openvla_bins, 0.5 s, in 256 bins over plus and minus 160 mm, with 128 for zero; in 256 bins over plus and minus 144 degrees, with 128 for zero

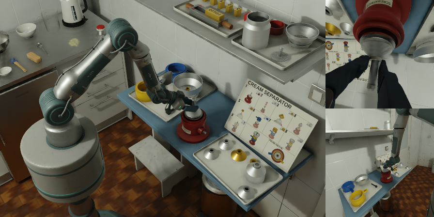R 156 -24 1903, 76 19 63, -35 -70 62, 28. Base. Camera 1449, -4 -74 -67

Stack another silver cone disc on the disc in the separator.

125 127 126 128 128 128 127 128 128 128
